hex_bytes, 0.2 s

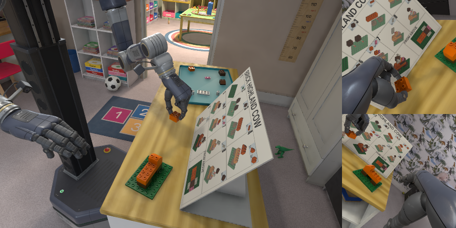R -241 385 334, 42 90 -14, 89 -44 -14, 96, tips 15 -12 123, 21 106 124, 4 106 125, -13 107 122, -28 104 102. L 40 415 546, 0 100 0, -81 0 59, 14, tips 15 -28 124, 16 -69 125, 6 -45 63, -10 -42 56, -22 -42 51. Base. Camera 1311, 3 61 80, 100 -6 0

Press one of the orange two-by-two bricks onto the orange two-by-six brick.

800800800800800800000800800800800800800800800800800800800800800800A3E77F7DF7FA7ED792FFF800800800800800800800800800800800800800800800800800800
